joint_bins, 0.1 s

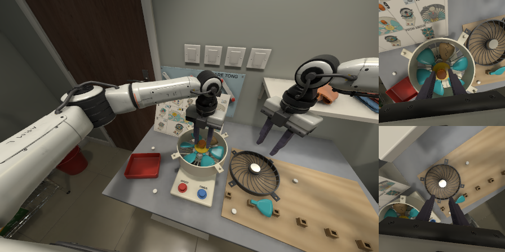R joints 115 40 -115 97 -72 80 -77, 481 -207 228, 0 0 -100, -78 -62 0, 45. L joints 87 12 -85 77 -94 93 -130, 502 24 173, 0 0 -100, -25 -97 0, 40. Torso joints 390. Base. Head 10 42. Camera 152 15 585, 73 13 -67, 18 -98 0

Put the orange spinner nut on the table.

128 128 128 128 128 128 128 89 128 128 128 128 128 128 126 0 128 128 128 128 128 128
